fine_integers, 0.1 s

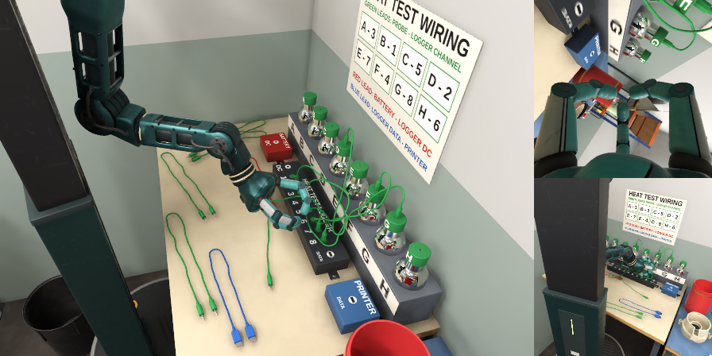R 307 -293 181, 45 -85 -29, 13 -26 96, 20, tips 0 -18 137, 16 9 137, -16 9 136. Base. Camera -55 -745 797, 39 65 -65, 86 -51 1
30730,-29277,18144,18208,4464,3430,2032,0,-1847,13654,1573,908,13656,-1623,937,13626,0,0,0

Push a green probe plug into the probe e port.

29583,-28622,16146,19533,1071,3980,2028,0,-1893,13659,1540,947,13662,-1658,924,13656,3,1,-1
